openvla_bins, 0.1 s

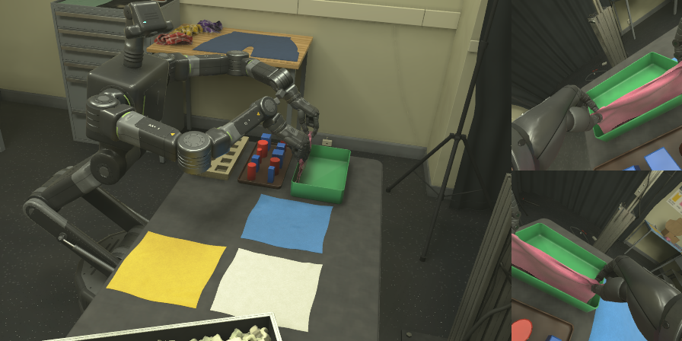R 146 -40 1654, 9 80 59, 97 7 -25, 0, tips 15 49 123, 16 64 125, 7 45 63, -10 43 56, -22 42 51. L 195 -138 1825, 3 92 38, -97 -7 24, 0, tips 16 -49 123, 15 -66 124, 6 -45 65, -10 -43 58, -21 -41 53. Base. Camera 932, 4 -86 -51

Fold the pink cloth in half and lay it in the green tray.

129 131 129 128 128 128 1 128 128 128 128 128 128 128 128 128 128 128 128 128 128 128 129 131 130 128 129 127 0 128 128 128 128 128 128 128 128 128 128 128 128 128 128 128 128 128 128
